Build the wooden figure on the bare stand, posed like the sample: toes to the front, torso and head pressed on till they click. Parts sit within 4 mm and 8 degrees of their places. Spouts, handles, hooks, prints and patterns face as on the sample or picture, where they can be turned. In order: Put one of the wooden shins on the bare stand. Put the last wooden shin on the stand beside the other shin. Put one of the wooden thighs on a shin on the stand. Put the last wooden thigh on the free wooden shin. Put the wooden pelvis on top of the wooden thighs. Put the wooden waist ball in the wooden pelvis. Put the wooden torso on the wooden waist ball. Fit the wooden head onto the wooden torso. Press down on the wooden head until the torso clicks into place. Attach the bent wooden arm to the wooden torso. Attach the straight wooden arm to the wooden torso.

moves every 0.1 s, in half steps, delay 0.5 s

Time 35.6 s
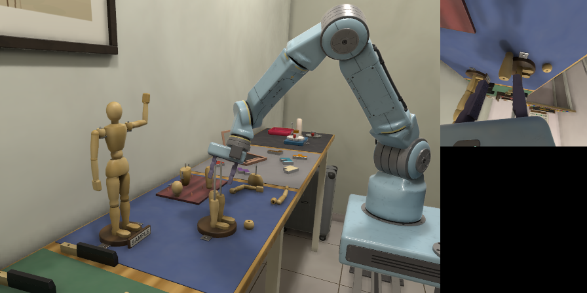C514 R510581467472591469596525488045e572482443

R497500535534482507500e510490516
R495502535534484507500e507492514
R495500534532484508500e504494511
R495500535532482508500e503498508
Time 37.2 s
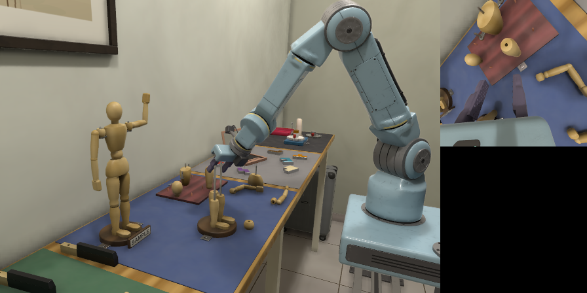C514 R506582496451579538577518561045e574478448

R499500509507496502500
R500500506
R499500503502500499500
hold
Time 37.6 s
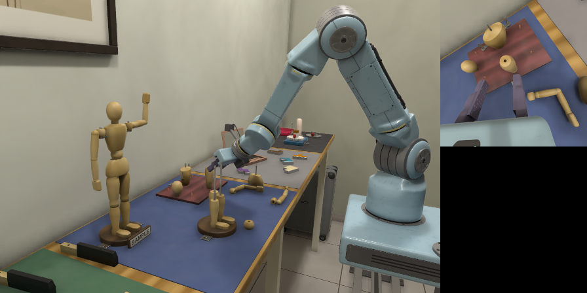C514 R505581504441565549566504575045e570483444

hold
hold
R490512508
R479522518
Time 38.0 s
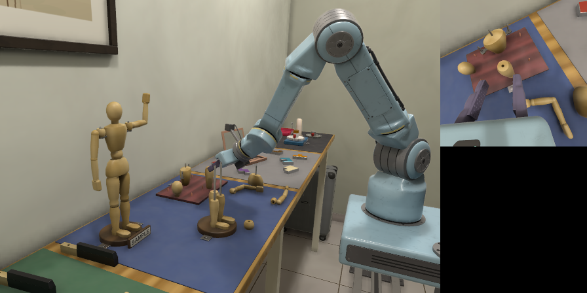C514 R505581506438560551563500577045e568484443

R472528522
R474524517
R477520514
R482516510
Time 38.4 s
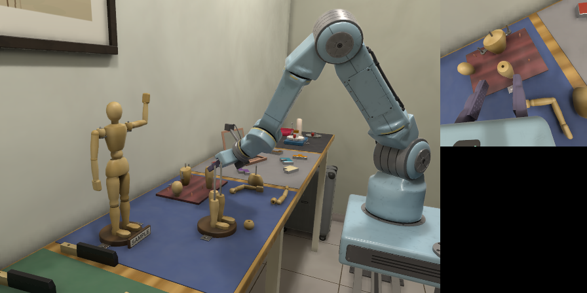C514 R505581506438560551563499577045e568484443

R491508505
R499502503
hold
R500500500500502500460
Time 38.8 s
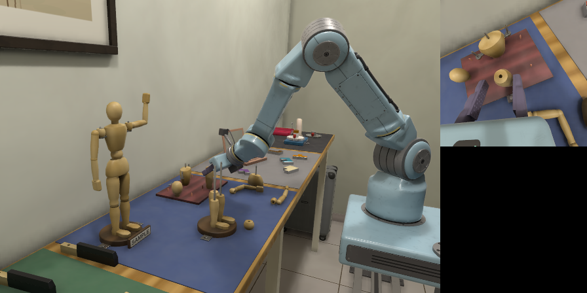C514 R500586510439560551563499577045e561489446

R500500500500502500460
R500500500500500500460
R500500500500500500466
hold
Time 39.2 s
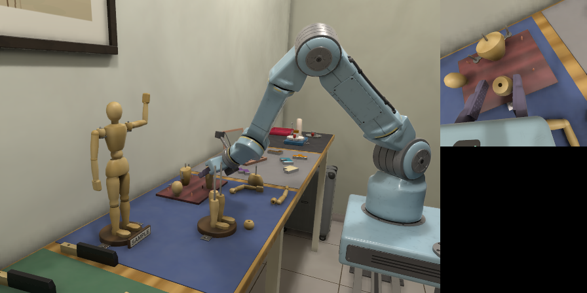C514 R497588512438560551563499577045e559492447

hold
R500496500
R499480498502498499500
R501460491500496500500
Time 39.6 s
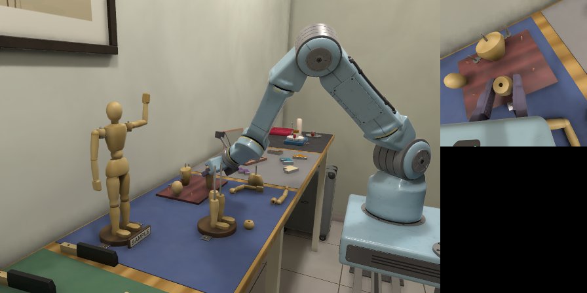C514 R497588512439560551564499577028e559492447

R505450471500488500500
R510446450500476500500
R512446430500468500500
R513446421500466500500
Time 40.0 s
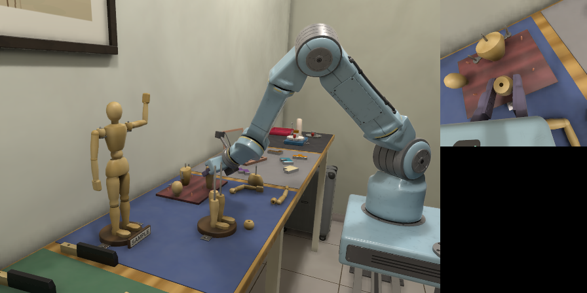C514 R497588511439560551564499577027e559492446

R514448417500464500500
R516448418500462500500
R516448418499462498500
R516446416499462498500
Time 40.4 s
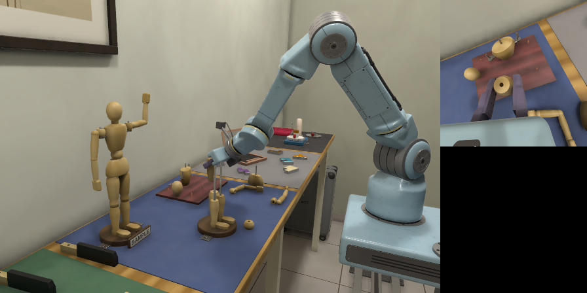C514 R498578505434560545556499583027e568483447

R515446414498462501500
R516448416498464501500
R516448418500464500500
R516448418500464500500
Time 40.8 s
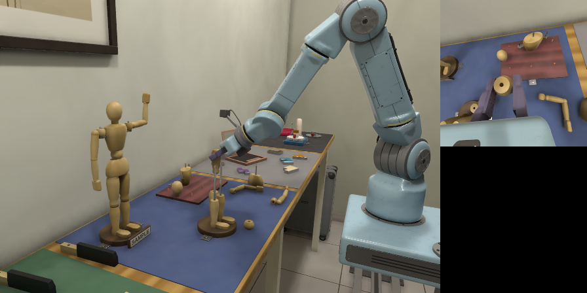C514 R501567488425560526532498595027e584472450

R516454429500468500500
R513462440499472498500
R507474459499482498500
R504488480500490500500
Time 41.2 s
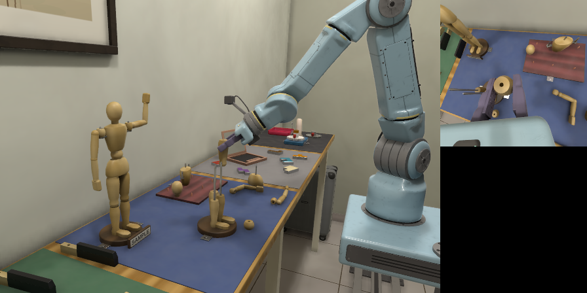C514 R505555470420560504505499600027e599464457

R502496489
R501498497498498501500
hold
hold
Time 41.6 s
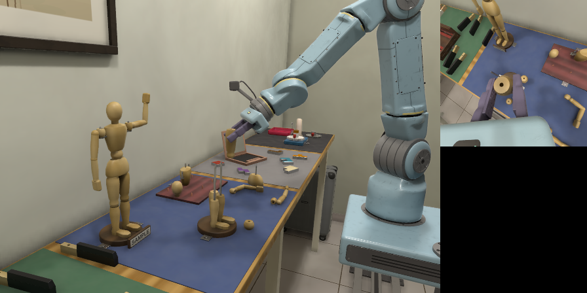C514 R508545454422561485480499598027e609461463

hold
hold
hold
R483500493502500499500
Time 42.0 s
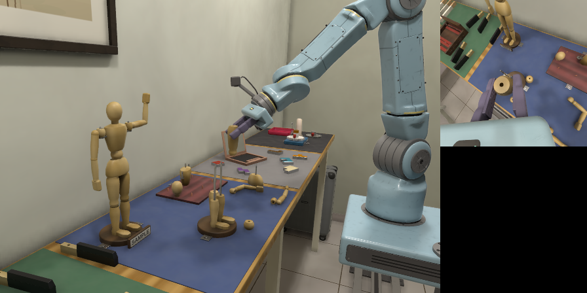C514 R508543451423561481476499597027e611460465

R468502488
R466508488
R475512494501500502500
R486512496
R495514498
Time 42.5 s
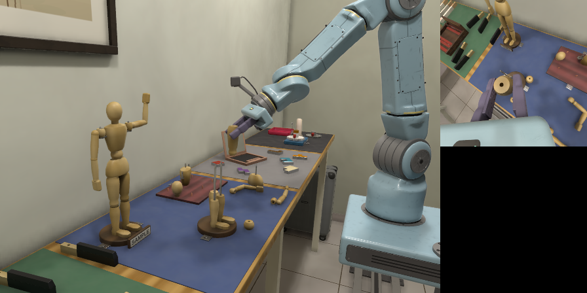C514 R508544451423561481476499597027e611460465

R500514500
R500516500
hold
hold
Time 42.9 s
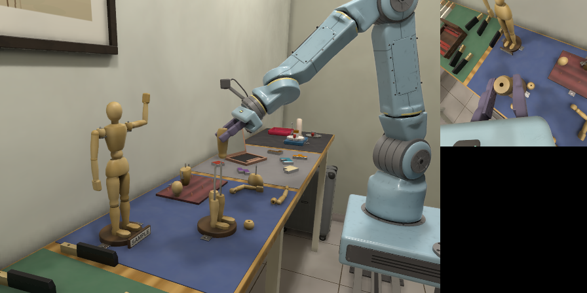C514 R502546449423561482475498597027e605462462

hold
hold
hold
R499500498
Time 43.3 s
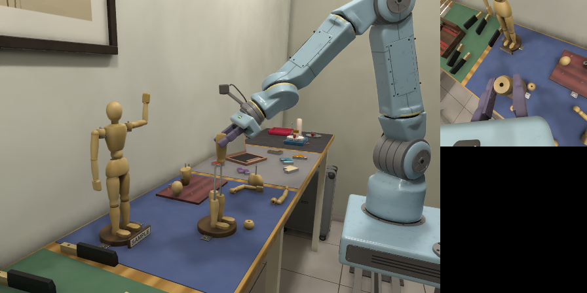C514 R501548449423561482476498597027e602463460

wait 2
R500522500
R500544500
R499560498
R500562500
R500562500
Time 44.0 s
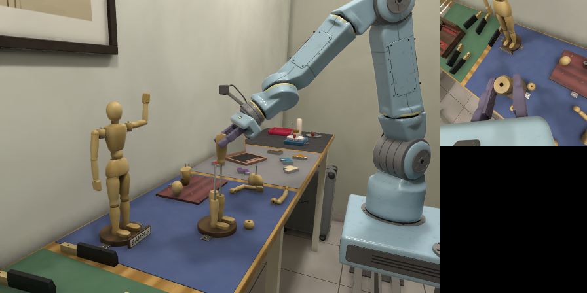C514 R501549449423561482476498597027e602463460

R500558500
R500542500
R500526500
R500512500
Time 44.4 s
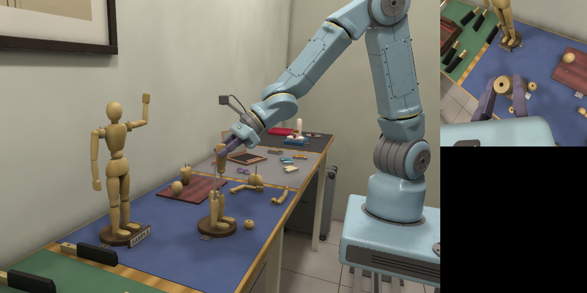C514 R501556449422560482476498597027e596465456

hold
R500502500
hold
R500502500502500499510
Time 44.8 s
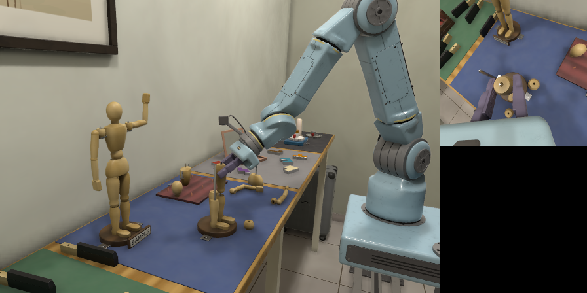C514 R501568449422560482475498597027e587470451

R500502500502500499509
hold
hold
hold
R500500500
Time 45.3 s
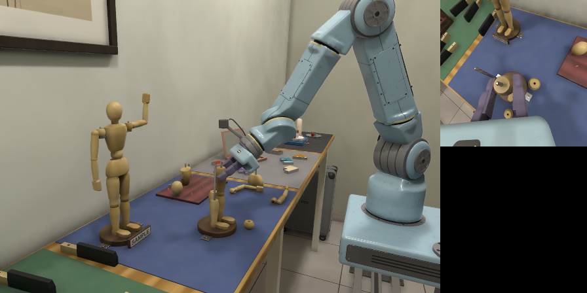C514 R501569449422560482475498597027e586471450

R501498504
R515486507
R531474510
R536474513500496500500
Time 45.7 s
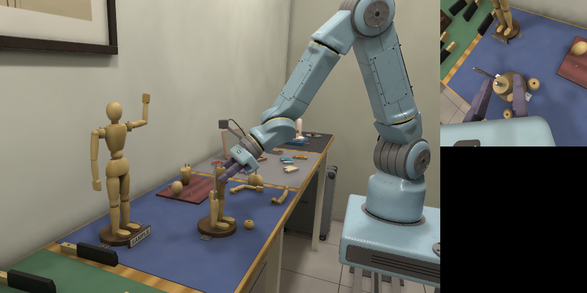C514 R501570449422561482476497597036e586471450

R527486516499490498500
R507506521499480498500
R491526524501470497509
R482536527501464497500
